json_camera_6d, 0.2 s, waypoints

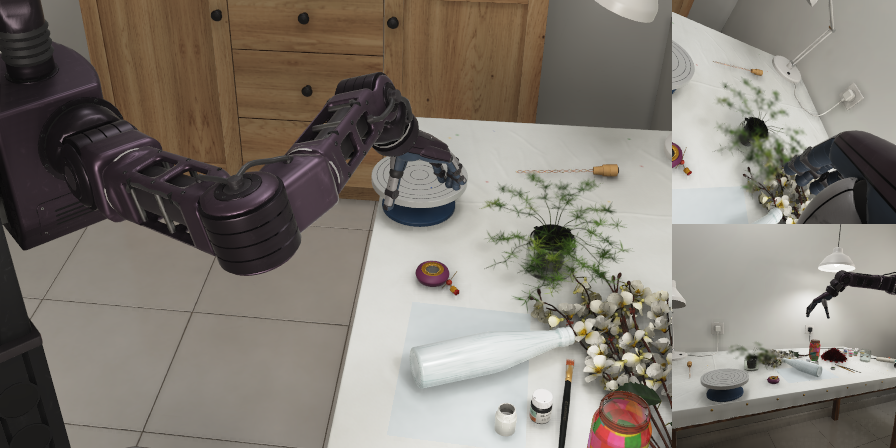R 111 -46 1317, 2 81 59, 81 -36 47, 81, tips 13 -10 103, 18 89 104, 3 90 105, -11 90 102, -24 88 86. Camera 1809, -2 -81 -59
{"arm": {"position": [0.111, -0.046, 1.317], "rotation": [-0.589, -0.465, 0.661, 0.808, -0.362, 0.465], "gripper": 0.081, "thumb": [0.013, -0.010, 0.103], "index": [0.018, 0.089, 0.104], "middle": [0.003, 0.090, 0.105], "ring": [-0.011, 0.090, 0.102], "little": [-0.024, 0.088, 0.086]}}

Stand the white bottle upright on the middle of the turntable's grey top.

{"arm": {"position": [0.112, -0.043, 1.319], "rotation": [-0.596, -0.458, 0.660, 0.802, -0.369, 0.469], "gripper": 0.081, "thumb": [0.013, -0.010, 0.103], "index": [0.018, 0.089, 0.104], "middle": [0.003, 0.090, 0.105], "ring": [-0.011, 0.090, 0.102], "little": [-0.024, 0.088, 0.086]}}
